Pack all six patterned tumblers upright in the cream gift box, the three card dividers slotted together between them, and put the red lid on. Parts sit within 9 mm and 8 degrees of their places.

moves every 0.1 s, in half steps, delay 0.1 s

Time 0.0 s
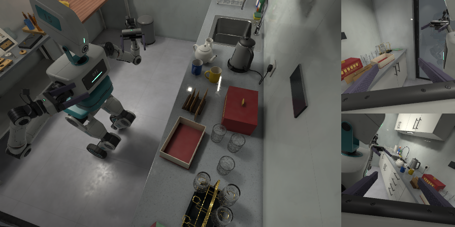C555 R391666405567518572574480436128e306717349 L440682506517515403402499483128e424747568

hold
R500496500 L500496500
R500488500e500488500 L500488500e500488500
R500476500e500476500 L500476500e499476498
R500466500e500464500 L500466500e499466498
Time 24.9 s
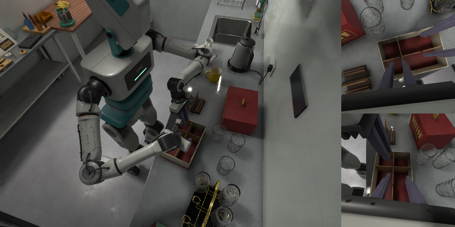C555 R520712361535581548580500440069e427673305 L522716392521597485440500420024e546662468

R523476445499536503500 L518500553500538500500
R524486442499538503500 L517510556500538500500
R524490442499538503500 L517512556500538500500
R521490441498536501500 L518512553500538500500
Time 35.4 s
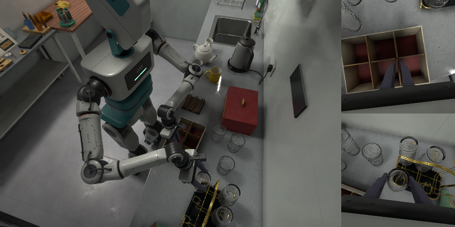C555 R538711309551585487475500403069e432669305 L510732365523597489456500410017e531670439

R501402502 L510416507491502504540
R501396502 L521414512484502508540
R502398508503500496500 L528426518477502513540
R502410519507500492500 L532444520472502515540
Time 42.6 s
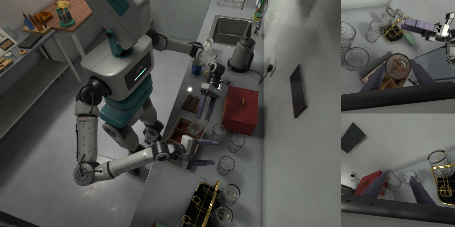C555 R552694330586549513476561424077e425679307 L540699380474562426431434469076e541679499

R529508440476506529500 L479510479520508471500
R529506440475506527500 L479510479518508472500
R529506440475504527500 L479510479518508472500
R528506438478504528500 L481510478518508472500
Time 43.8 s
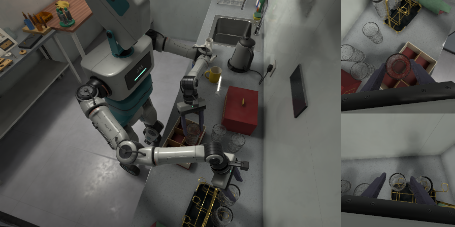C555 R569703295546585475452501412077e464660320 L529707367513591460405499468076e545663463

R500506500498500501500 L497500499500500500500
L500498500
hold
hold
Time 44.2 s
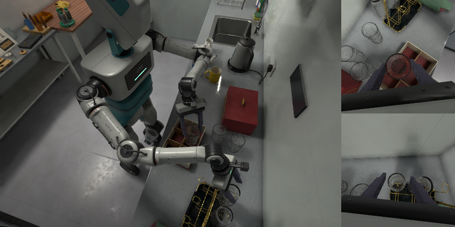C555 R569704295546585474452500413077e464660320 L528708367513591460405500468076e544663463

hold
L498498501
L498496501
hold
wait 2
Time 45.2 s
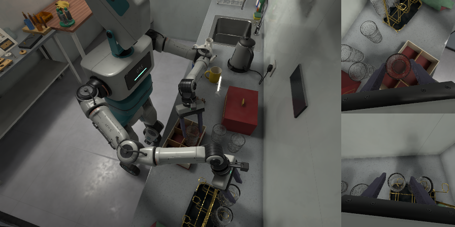C555 R568705295546585474451500413077e464661320 L528713367514591460405500468076e544666463

R496540500 L500562500
R498550501 L500550500
R498546501 L500536500
R498532501 L500522500
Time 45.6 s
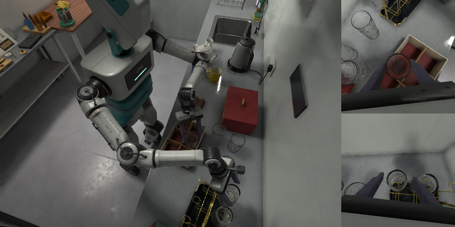C555 R568715295546585474451499413092e463665320 L528725366514591460405500468076e543672464

R500516500 L499510503
hold
hold
hold
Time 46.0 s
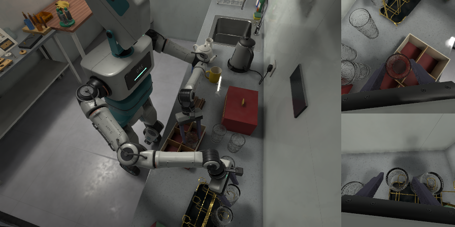C555 R568717295546585474451500413092e462666320 L528726366514590460405500468076e543673465

R500498500500500500469 L498502501502500499510
hold
hold
hold
L500502500
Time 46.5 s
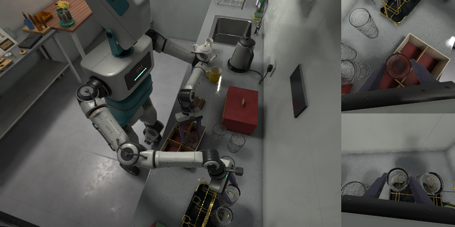C555 R568717295546585474452500413070e462666320 L528726367514591460405500468086e543673464

hold
L502492499
L500482500
R500494500 L500468500495500504500
R500482500 L503454501492498511500
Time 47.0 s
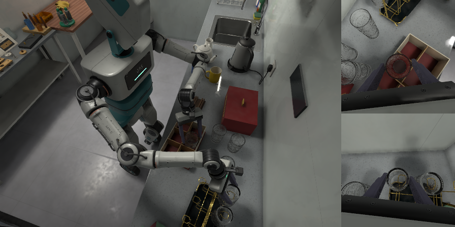C555 R568717295546585474452500413070e462666320 L528724367514591460405500468086e543671465

R501456502 L505448502489496519510
R501426502 L504450503483496526500
R500404500 L506458504480496527500
R500392500 L507464506478496528500
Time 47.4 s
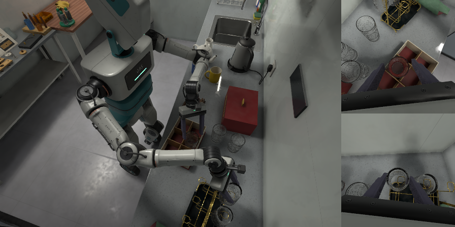C555 R568706295546585474451500413070e463660319 L529713367501587451408482466088e545671473

R497390508503498496500 L506468504478496528500
R491394518505498491500 L506470504480496529500
R480412529510496484500 L506472504480494529500
R473436541516492477500 L506474504478494528500
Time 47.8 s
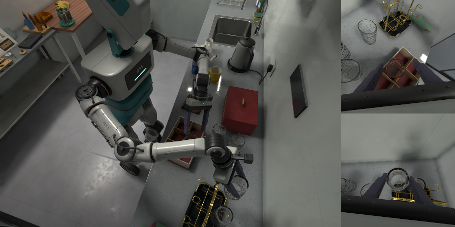C555 R567683298550583477453504412070e461652316 L531706368485577438415458468096e544676483

R467462553520490473500 L509476505478496528500
R464480559521490470500 L509476505478496528500
R461492563521490470500 L509476505479494530500
R461498563521490470500 L509478505480494529500
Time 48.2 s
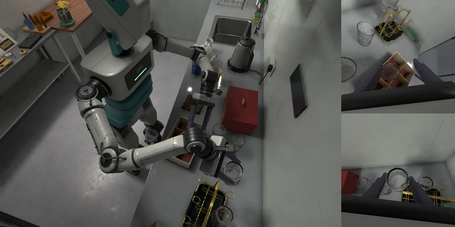C555 R559675309568573492462526411070e444661307 L533701369473561425428436474096e541682492

R461500563521490470500 L509478505480496527500
R460502561523490469500 L510478507478496528500
R460500561523490469500 L510478507478496528500
R458498562521490470500 L511478506479496530500
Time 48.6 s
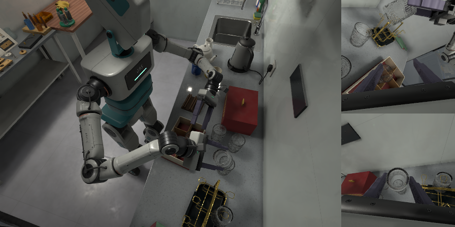C555 R551675322583555508477547415070e426671304 L535696370465541416445418483096e537689497

R457498560521490470500 L511478506479494530500
R459498559521490470500 L511480506480494527500
R459496559521490470500 L511480506480496527500
R457494560521490470500 L512478507478496528500
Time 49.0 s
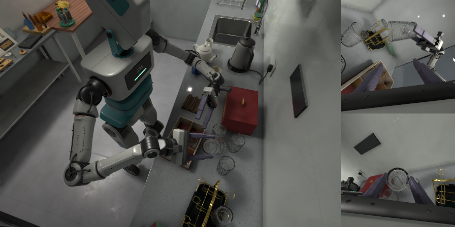C555 R542675335592533522496563422070e408676305 L537691371461519410464407496096e531696498

R456494558521490470500 L512478507479494530500
R456494558520490468500 L512478507479494530500
R457494555520490471500 L513480509478496528500
R461494549519490474500 L516480510480496527500
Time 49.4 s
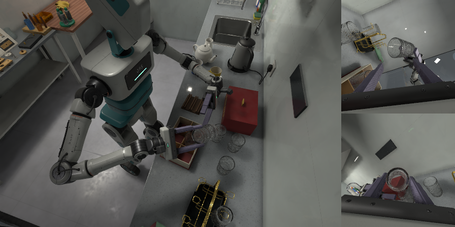C555 R532674348594507532517573434070e395677307 L540686373463495407486402510096e524704498

R469494539514492478500 L515480508480496527500
R481496525508496485500 L514482507482496524500
R488496517506498493500 L511486506487496519500
L507490506491498513500
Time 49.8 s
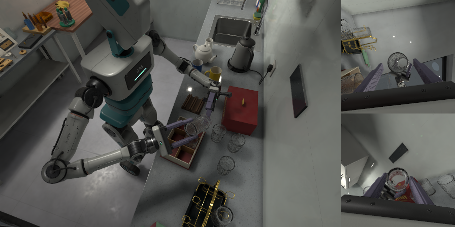C555 R526674355593491536530575441070e393674307 L543682375469476408504403524096e519710496

L504496503494498507500
hold
hold
R500498500501500497500
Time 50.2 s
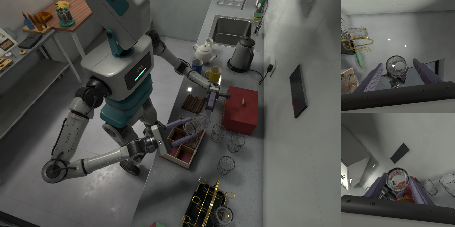C555 R526674356593491536530576442070e392674307 L544682375471471409509404527096e517711495

hold
hold
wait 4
R498498501
hold
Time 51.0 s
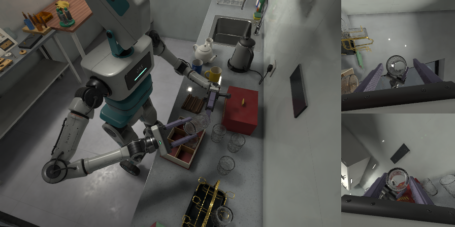C555 R526674356593490536531575442070e393674307 L544682375471471409508404527096e517711495

hold
hold
L497502495496502502500
L494504487495506503500
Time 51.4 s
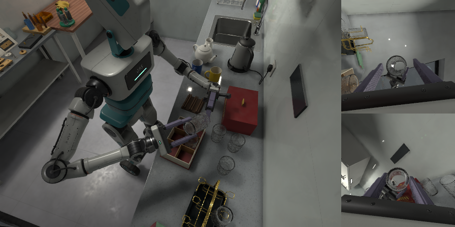C555 R526674356593490536531575442070e392674307 L544682375471470409509404528096e517711494

L490504478493508503500
L484500475492510506495
L475494470494506505500
L470488470496502502500
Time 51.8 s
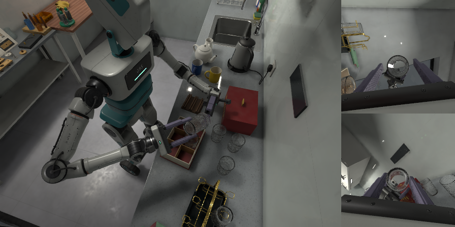C555 R526674356593490536531576442070e392674307 L541682370466464413514407533091e516713487

L473488475
R501498502 L479490483
L489496492
L496500497
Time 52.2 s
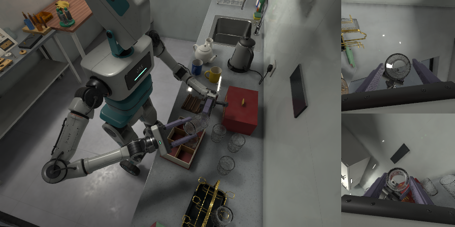C555 R526674356593490536531576442070e393674307 L536680366466464413514407533091e516713485

hold
L500500500500500500476
hold
hold
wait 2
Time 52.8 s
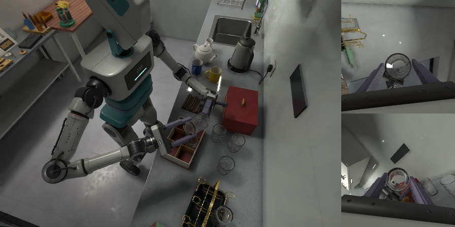C555 R526674356593490536531576442070e393674307 L536680365466464413514407533076e515713485

hold
R500498500500500500520
hold
hold
hold
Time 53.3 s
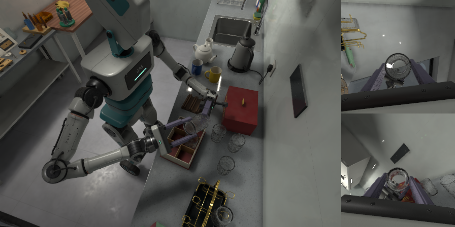C555 R526673356593490536531575442080e393674307 L536680365466464413514407533076e516713485

hold
hold
R496498497 L504496505500500500500
R489490492 L512496512
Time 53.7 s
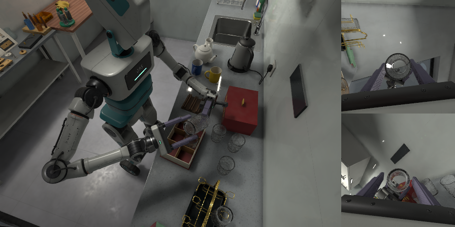C555 R526673356593490536531576442090e392674307 L537680366466465413513406532076e516713486

R481478483 L516498519504502494500
R472466473 L514502520509502487500
R477464469499500503500 L511504519513502481500
R495474467496504506500 L507506519517504474500
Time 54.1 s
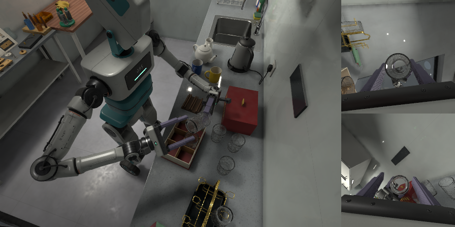C555 R521667350593491536530576442090e387662306 L540681370462475411505403526076e521709490

R524492467492508511500 L503506516520504471500
R555512467490510516500 L500508513520502471500
R577528466487512519500 L497508512520502471500
R585536460484514523500 L499508512520504471500
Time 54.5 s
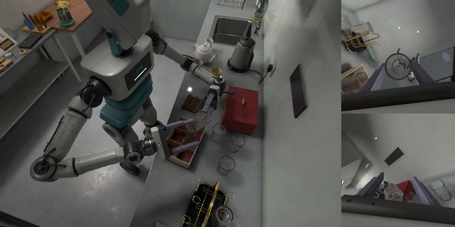C555 R531669343595504530517573434090e394667304 L540683373457499410482402510076e529700496

R584538452481516526503 L498506510520504471500
R579538447480516529500 L496506511520504471500
R571540445482514528500 L494508511520504468500
R566542443482514528500 L496508511520504468500
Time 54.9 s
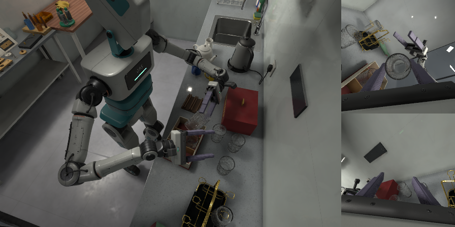C555 R549677332595527517496565424093e413676304 L539685375457524413459409495076e536689499

R558540440480514529500 L496506511520504471500
R547538436480512529500 L496506511520504471500
R537538434480510529500 L496506511520504471500
R531538430480510529500 L495506509520504471500
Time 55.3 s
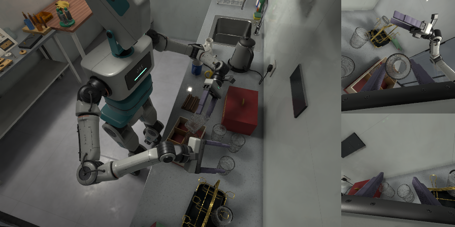C555 R559685319587548504476551417093e429674306 L538687378463548420439423482076e541680499

R524538425481510531500 L495506509520504471500
R516538422481508531500 L496508511520504471500
R507536420480506529500 L499508512520504471500
R497534418483506530500 L499510512520504471500
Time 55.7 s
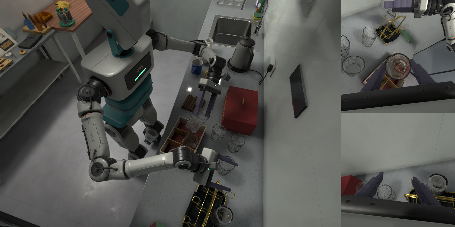C555 R563694302574567492462532413093e441668308 L538689380475567430422443473076e544672496

R489534415483506530500 L499510512521504470500
R482532414481504531500 L497512512521504470500
R477530414483504530500 L499514512520504471500
R474526422486504526500 L499518512520504471500
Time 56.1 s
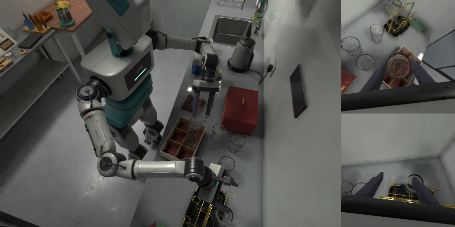C555 R560701283556580481454511412093e450662310 L538692383491582443411467468076e547665491

R477520438488502521500 L499522512521504470500
R483514459491502513500 L499528512520502471500
R492506477496502506500 L501538511517502474500
L500548509515504480500
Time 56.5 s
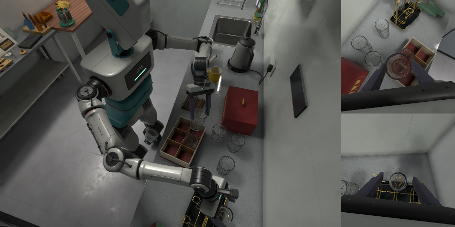C555 R556704273547585475452501412093e454659312 L538699385509589456406493467076e548661485

R500500500498500501500 L500546504509502487500
L499538503
L499524503
hold
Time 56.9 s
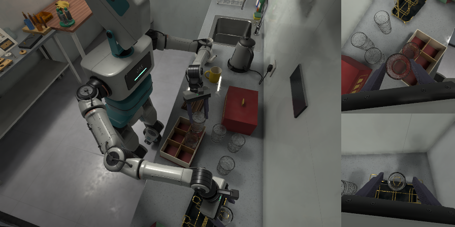C555 R556704273546585474452500412093e454659312 L538708386514591460405500468076e547664483

hold
hold
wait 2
L500496500
hold
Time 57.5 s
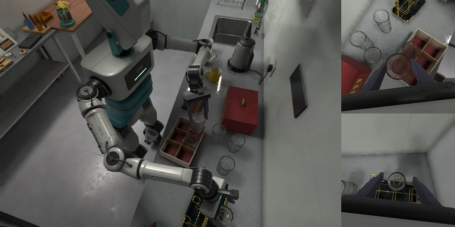C555 R556704273546585474452500412093e454659312 L538708386514591460405500468076e547664484

hold
hold
L500510500
R500500500 L502526499
R500510500 L502548499
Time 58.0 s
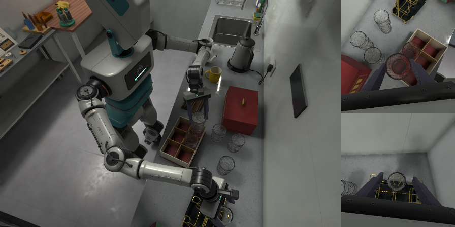C555 R556704273546585474452500412093e454659312 L538709386514590460405500468076e547665484

R500524500 L500562500
R500542500 L500562500
R500552500 L500552500502502499500
R501544502 L500536500
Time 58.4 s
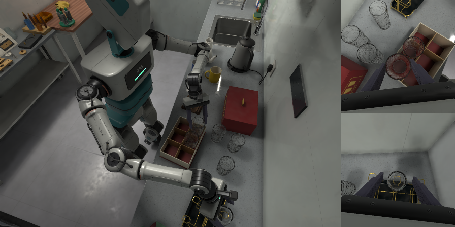C555 R556711273546585474452500412093e453663313 L538722386514591460405500468076e545671485

R499532503 L498522501500500500500
R499516503 L501510502
hold
hold
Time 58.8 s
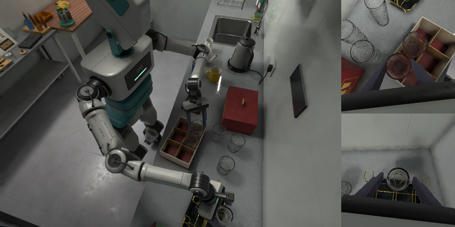C555 R556717273546585474452500412093e453665313 L538727386514591460405500468076e545673485

hold
R499498498500500500467 L498498501500500500510
hold
R500500500
hold
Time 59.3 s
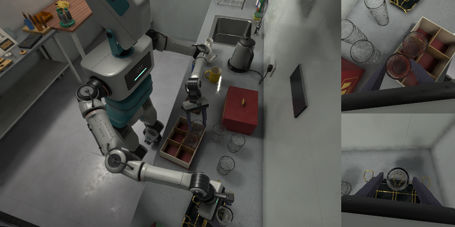C555 R556717273546585474452500412081e453665313 L538727386514591460405500468076e545673485

hold
L500500500
R500494500 L500494500
R500482500 L500484500
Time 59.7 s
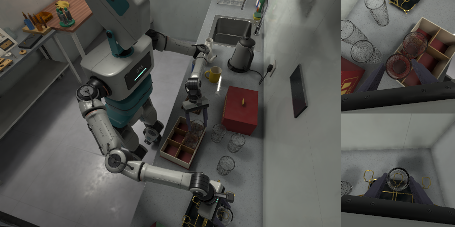C555 R556717273546585474452500412069e453665313 L538726386514591460405500468086e545673485

R502458499 L497462499497498504500
R501430502 L496440500491496509500
R501408502 L492428502483496515511
R500396500 L489428501475494518500
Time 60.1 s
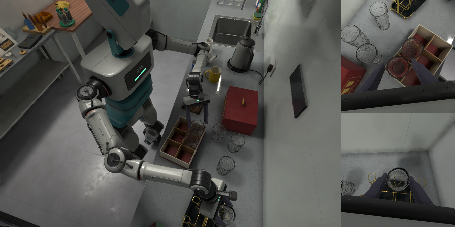C555 R556703273546585474452500412069e454659312 L537714385509588454406492466086e546669489

R500392500 L488436499473492522500
R500394500 L486444498473492522500
R498406505504500498500 L486450498473492522500
R494426516506500495500 L488452499472492524500
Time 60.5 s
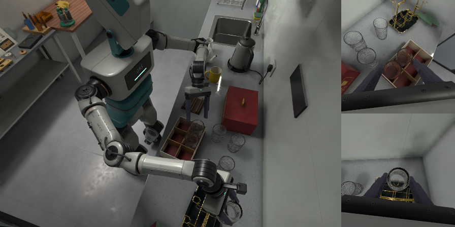C555 R556681274546585476452501412069e457648314 L534701385499578437411470464097e544670499

R489452529514500491500 L488456499472492524500
R483476543522502490500 L487458500471492523500
R474494554529502486500 L487460500471492523500
R472500562533502485500 L489460501473492522500
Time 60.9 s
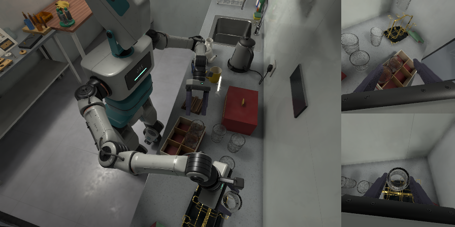C555 R552675283553584488452518414069e450649309 L532692385491561421421448468097e540674509

R471502565533500485500 L491460500473492522500
R471504566533500485500 L489462501471492523500e477508541
R471504566534502484500 L490462502471492523500
R471502566534502484500 L490460502471492523500
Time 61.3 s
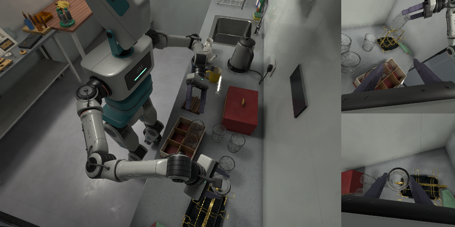C555 R546676297563577507455544422069e438658304 L530683385488541410433429477097e535676518

R473500566534500484500 L490462502473492523500
R473500566534500484500 L492462502473492523500
R472500564534502484500 L492462502473492522500
R470500563534502484500 L493466503474492519500
